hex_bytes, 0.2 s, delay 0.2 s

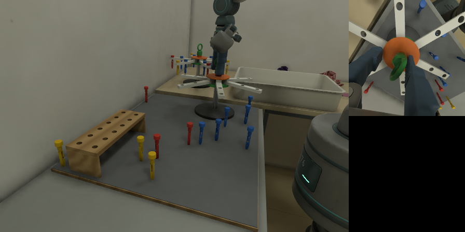R 194 207 919, 1 100 0, 12 0 -99, 56. Base. Camera 409, 1 41 91, 100 -3 0

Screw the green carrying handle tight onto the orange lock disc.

8047F3803800800800D1E800800800
